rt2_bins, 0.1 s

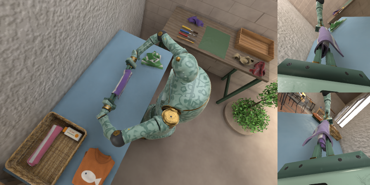R 497 -115 132, 0 100 -9, 59 7 81, 13. L 501 128 132, -1 -100 -9, -58 7 -81, 14. Base. Camera 268 528 1148, 5 -44 -90, -93 -35 12

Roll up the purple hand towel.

0 131 128 125 124 126 128 240 131 128 125 132 126 128 238 128 128 128
